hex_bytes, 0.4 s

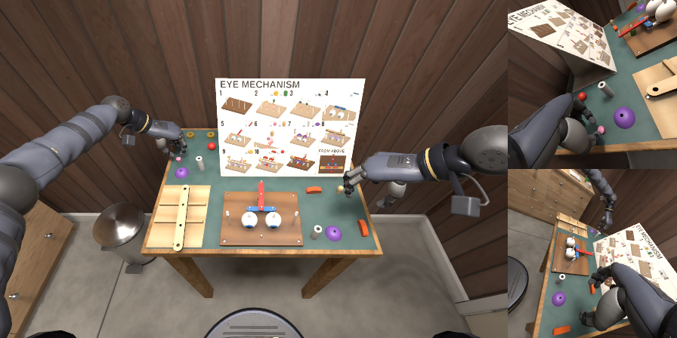R 249 438 263, 0 100 0, -87 0 50, 51, tips 15 14 124, 23 79 125, 7 80 125, -10 40 66, -21 40 59. L -261 574 515, 0 100 0, -94 0 -33, 6, tips 16 -32 123, 16 -62 124, 6 -44 73, -10 -40 65, -21 -39 59. Base. Head 0 52. Camera 1472, 0 79 61, 100 0 0

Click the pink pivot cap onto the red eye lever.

800800800800800800785800800800800800800800800800800800800800800800809805860800800800E127F78568147F57B181680180281080180D8127FE80B812800800800800800
